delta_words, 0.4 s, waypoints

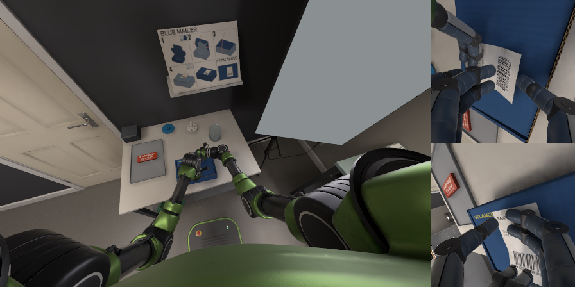R -153 867 438, -63 77 8, 77 64 -8, 9, tips 0 -15 145, 12 12 146, -12 12 146. L -129 861 357, -12 86 50, 21 51 -83, 26, tips 0 26 146, 12 -18 146, -12 -17 146. Base. Camera 973, 0 84 54, 100 0 0

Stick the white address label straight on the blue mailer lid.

R left 1 down 5 near 2 tipaway 0 open 8t500500500i500509503m500508502 L right 3 up 4 near 15 tipaway 3 tipleft 1 close 5t500494500i500500500m500500500 B500500500
